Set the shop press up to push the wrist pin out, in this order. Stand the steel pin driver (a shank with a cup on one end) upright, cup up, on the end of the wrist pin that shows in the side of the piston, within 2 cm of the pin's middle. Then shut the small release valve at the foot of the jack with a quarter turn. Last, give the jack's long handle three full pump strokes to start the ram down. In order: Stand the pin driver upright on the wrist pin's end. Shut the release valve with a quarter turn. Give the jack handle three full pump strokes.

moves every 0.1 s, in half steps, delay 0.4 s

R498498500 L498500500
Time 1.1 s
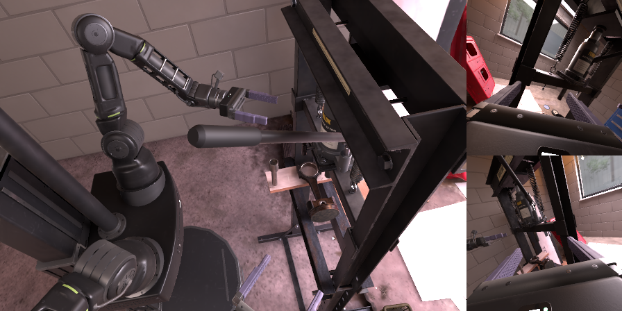C552 R504657295561507579579507439110e387614238 L504658417593507464465480408110e391585432

hold
L498506496502502502500
L499516490505506506500
L498528484507512507500
L494540479509516511500
L489550475510518515500
L487560473512520517500e526510513
L483570472512524517500e528514521
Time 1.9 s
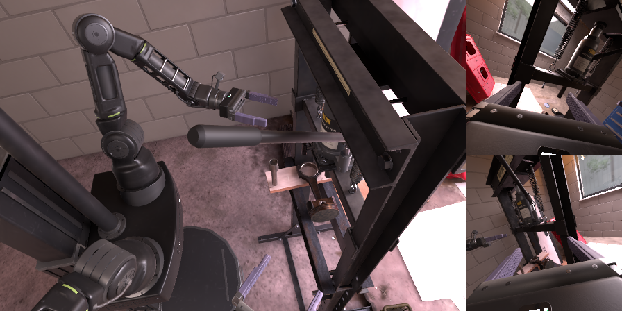C552 R504657295561507579579507439110e387614238 L504659416592510462464481409110e392585432

L475576475512526519500e529518525
L471574475512528519500e527520527
L470572481514528517500e524522532
L468570487512526515500e520528536
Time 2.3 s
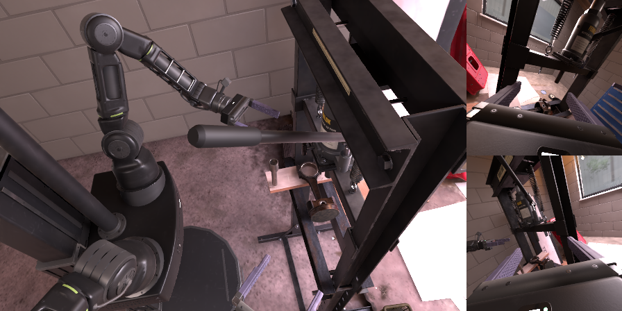C552 R504657295561507579579507439110e387614238 L502670410584522451453484413110e398586433

L469564493511524513500e513530541
L472556501511522509500e505532544
L477548509511520505500e499534544
L481540514510518503500e493534543
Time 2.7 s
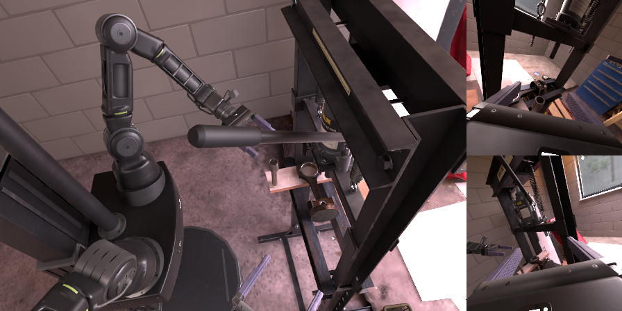C552 R504657295561507579579507439110e387614238 L496687405569538438438485423110e404591440

L488530521512514499500e486532540
L495522527511510495500e482530536
L499516528510506495500e479526530
L501510528510504495500e479522524
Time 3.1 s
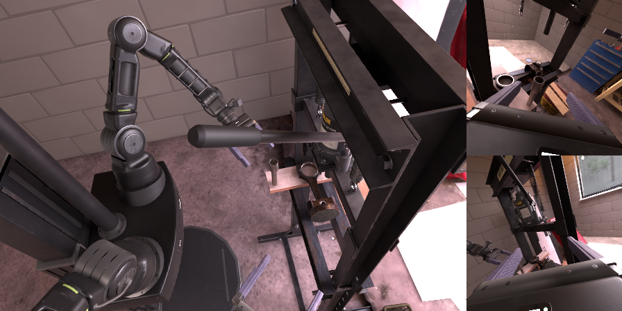C552 R504657295561507579579507439110e387614238 L491699405556546431428486432110e406598449

L501506526508502495500e480518520
L500504520506502495500e486514516
L502502516504502496500e489510509
L501500508502500498500e494506505
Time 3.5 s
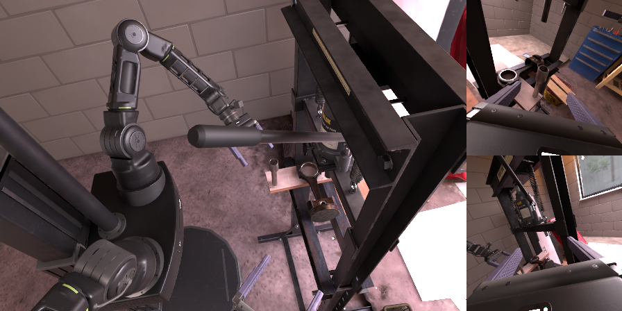C552 R504657295561507579579507439110e387614238 L489706410550551430421494439110e402605457

hold
hold
hold
hold
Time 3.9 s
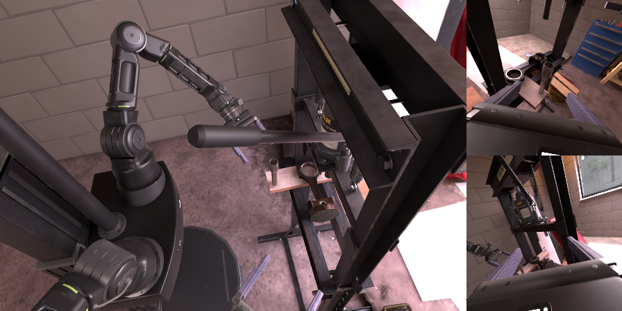C552 R504657295561507579579507439110e387614238 L490707415551553432420499440110e399608461

hold
L498498500
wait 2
L505504491500500500492
L512512481500500500469
L524524465
L533536454500500500460
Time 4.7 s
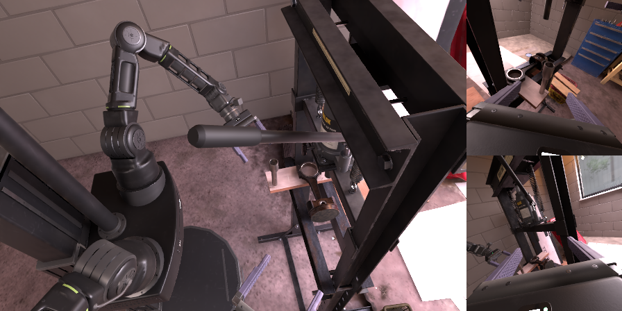C552 R504657295561507579579507439110e387614238 L490707415551553432420500440110e398608461

L539542447500500500460
L540542445502500500460
L537536452502500500460
L528530461500498500460
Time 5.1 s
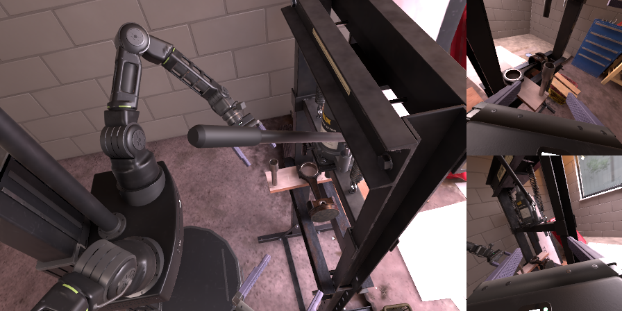C552 R504657295561507579579507439110e387614238 L493710411551553432420500440110e401612463

L521522472500498500465
L514514480
L505506489
hold
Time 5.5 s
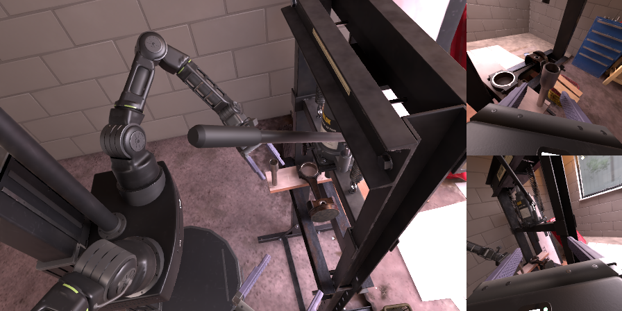C552 R504657295561507579579507439110e387614238 L501718400550553432420500440080e412623467

hold
hold
hold
L498500500500500500460
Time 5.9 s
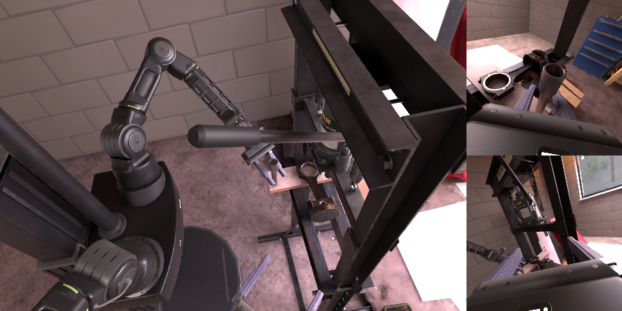C552 R504657295561507579579507439110e387614238 L505723394551553432420499440040e416629467

hold
L500498500
hold
hold
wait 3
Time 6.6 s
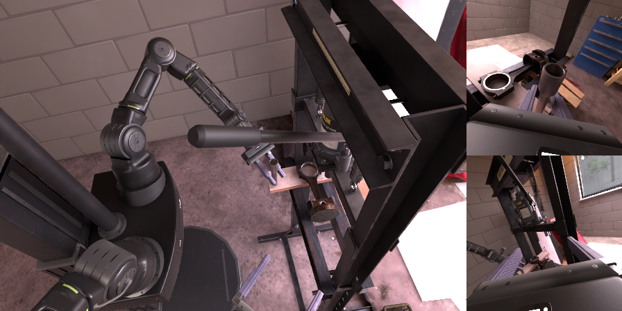C552 R504657295561507579579507439110e387614238 L505723394551553432420499440030e416629467

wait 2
L498484502
L500468500502498498500
L509452491500492498500
L522446483500482500500
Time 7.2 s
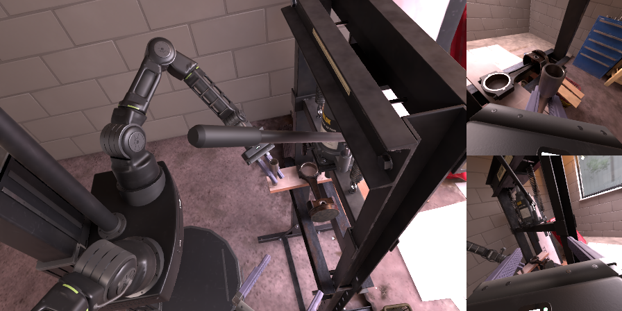C552 R504657295561507579579507439110e387614238 L505723394551553432420499440020e416629467

L536460476500474500500
L543480473500468500500
L545488473500466498500
L546486475500464498500
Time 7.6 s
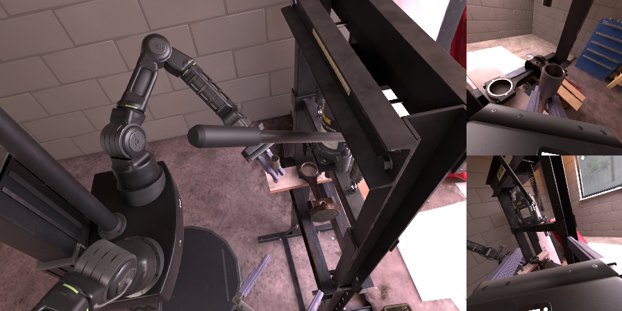C552 R504657296561507579579507439110e387614238 L507716393554553435423500436020e414625467

L548484479500462498500
L550486476500462498500
L548486475500462498500
L547486473500462498500
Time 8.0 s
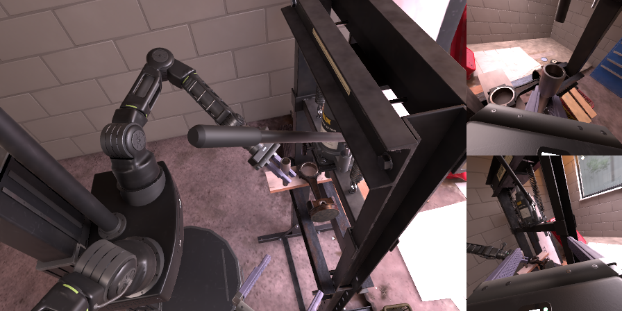C552 R504657295561507579579507439110e387614238 L517712387568554450441500419020e411642473

L551488468500464498500
L554490462500468498500
L556492458500478498500
L554494456500490498500
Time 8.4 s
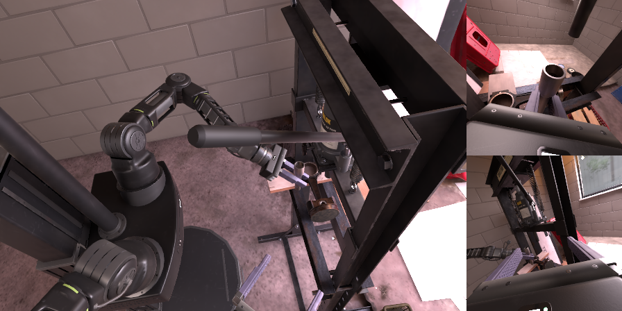C552 R504657295561507579579507439110e387614238 L527710383578554468462500407020e421666470

L544498465500496498500e541510455
R498498502 L530498477
L513496487
hold
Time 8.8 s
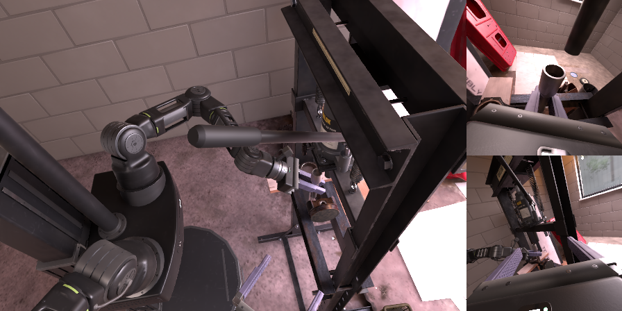C552 R504657295561507579579507439110e387614238 L539709375583554487485500401020e438673456

L498496500
hold
hold
hold
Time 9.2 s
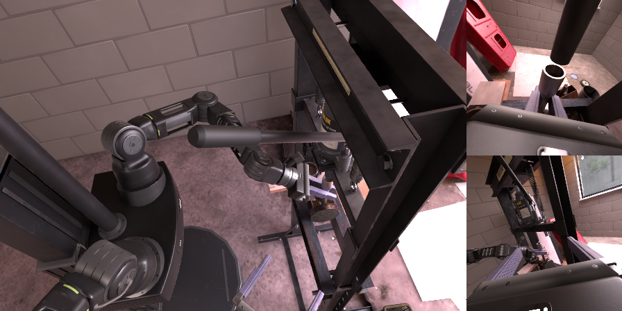C552 R504658295561507579579507439110e387614238 L546709369584553489487500401020e445674449

hold
L498496502
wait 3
L496500502
L496506502
L496510500
L496510500
L496510500
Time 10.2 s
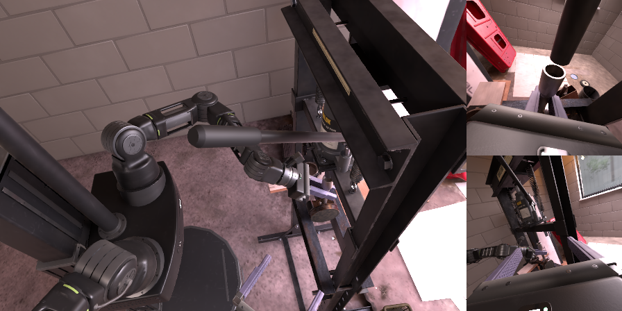C552 R504657295561507579579507439110e387614238 L546709369584553488486500401020e445674449

L498508500
hold
hold
hold
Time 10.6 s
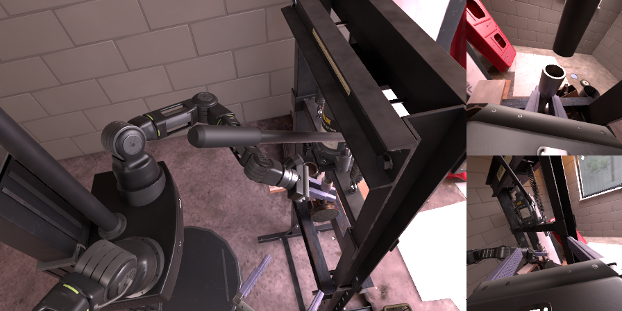C552 R504657295561507579579507439110e387614238 L546711369584553488486500401020e444676449

L498500502500500500528
hold
hold
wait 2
L498498500
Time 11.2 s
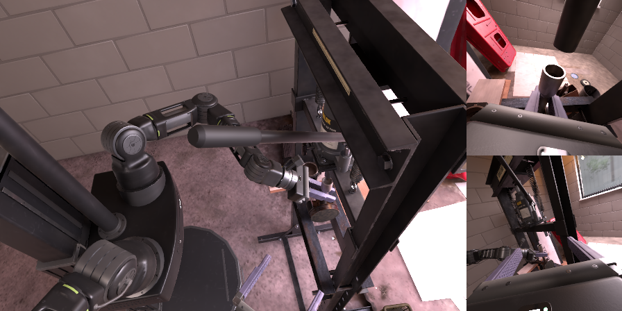C552 R504657295561507579579507439110e387614238 L546712369584553488486500401020e444676449

hold
hold
hold
hold
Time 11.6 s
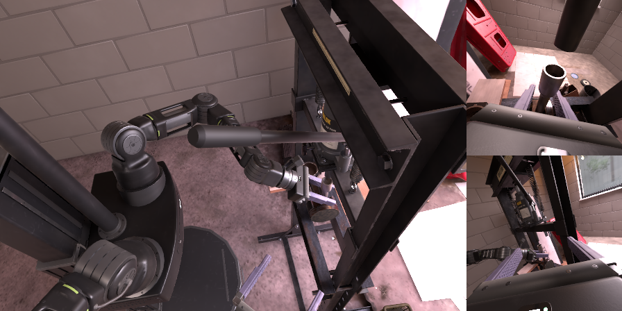C552 R504657295561507579579507439110e387614238 L546712369584553489486500401048e444676449

L486492504
L472482505
L453468507
L435458509
L429448510500498498500
L430438508499498494500e485450526
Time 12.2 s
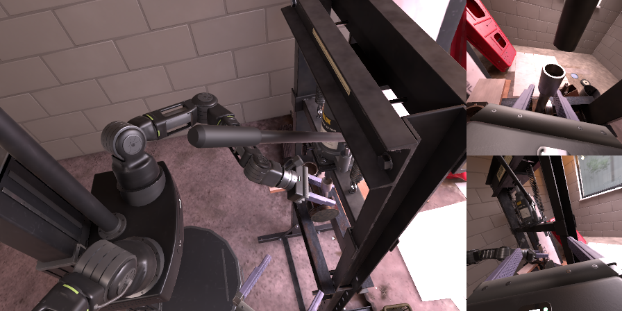C552 R504658295561507579579507439110e387614238 L545712369584553488486500401048e444676449

L438424503501494488500e498414518
L449416498500490482497e511394505
L463416492500490478500e513396491
L473422491502490478500e515372470
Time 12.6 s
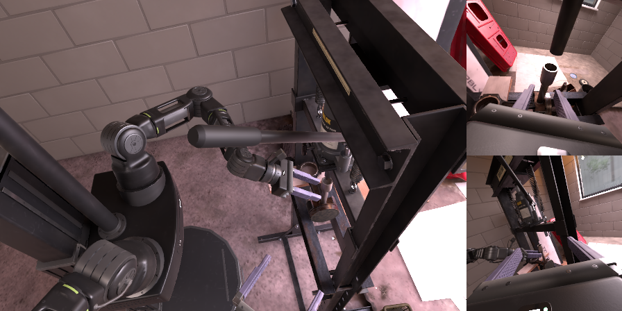C552 R504657295561507579579507439110e387614238 L532703371585552489487500401048e440672455

L477422490502488478500e508326443
R496498500 L475420491501488476496e487296415
L473418491499488476497e460304392
L475418493500488478500e443338384
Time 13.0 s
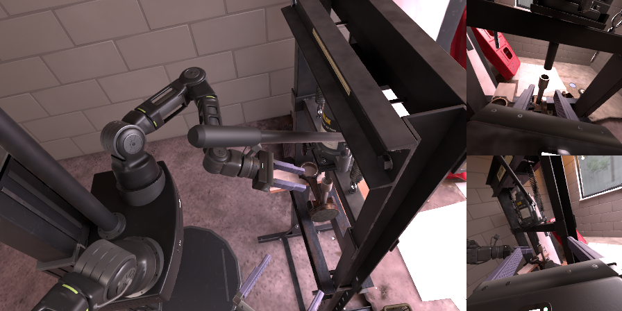C552 R504657295561507579579507439110e388614238 L521686370591541493492501400048e440652457

L475422495500488478500e435374388
L479424496500488478495e432402397
L492422497500490478500e436430410
L506424497500490480496e450454427
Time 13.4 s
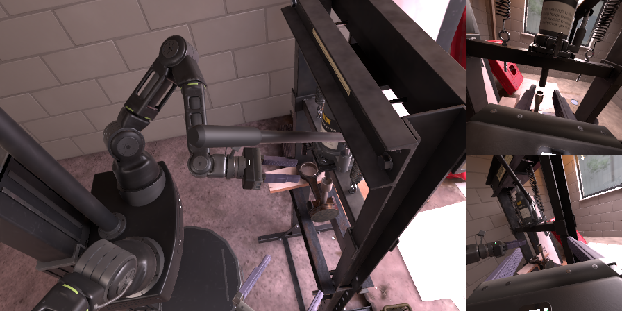C552 R504658295561507579579507439110e387614238 L517671368597525500500503400042e437611440

L526452501499492488500e477478452
L543482505500496496497e501496476
L543498507e513504489
L531500507
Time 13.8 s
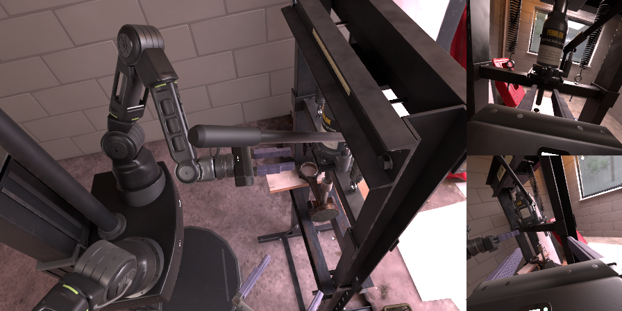C552 R504657295561507579579507439110e387614238 L513652367599506509509501400037e423589417

L514500502
hold
R498498502
hold
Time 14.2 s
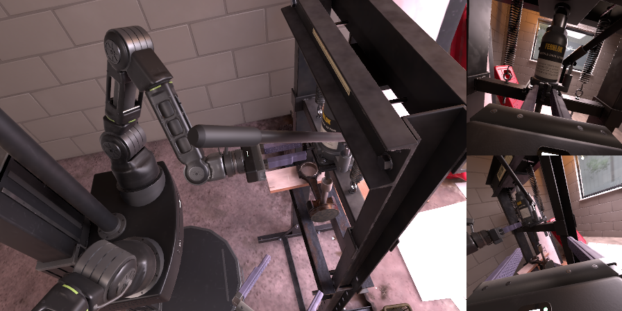C552 R504658295561507579579507439110e387614238 L521646367599500513513500401030e421587410

hold
hold
L498498502500500500470
hold
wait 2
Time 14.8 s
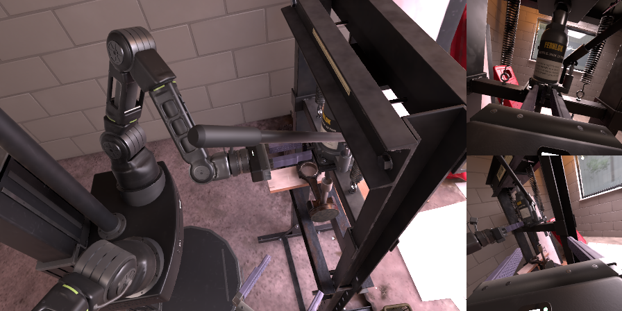C552 R504658295561507579579507439110e388614238 L523646367599500513513500401030e422587410

hold
hold
hold
hold
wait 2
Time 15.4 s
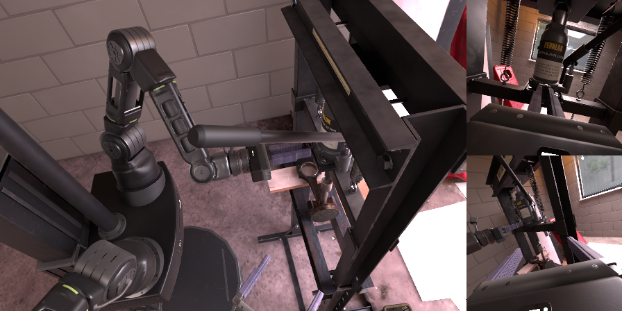C552 R504658295561507579579507439110e388614238 L523646368599500513513500401010e422587410

L496498502514500500500
L496498502535500504500
L496498502555500506500
L496498502573500508500
L496498502586500511500
L496498502592500512500
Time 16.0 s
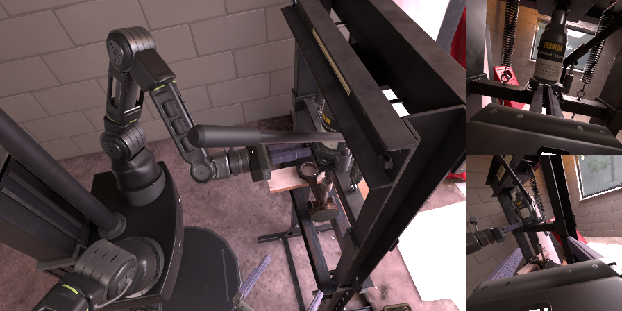C552 R504658295561507579579507439110e388614238 L523646368599500513512504401010e422587410

L496498502594500512500
L496498502594500512500
L496498502586500511500
L496498502574500510500
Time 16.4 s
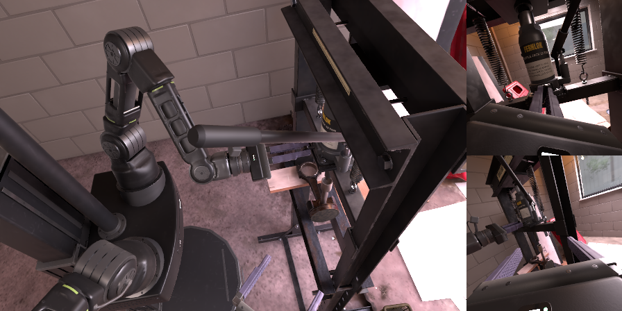C552 R504658295561507579579507439110e388614238 L523646368599500513511547412010e421586409

L496498502555500508500
L496498502537500504500
L496498502518500502500
hold
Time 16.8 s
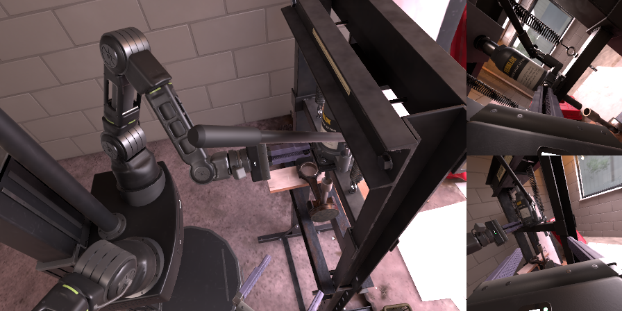C552 R504658295561507579579507439110e388614238 L523646367599500512504596471010e419586406

hold
L496498502502500500518
hold
hold
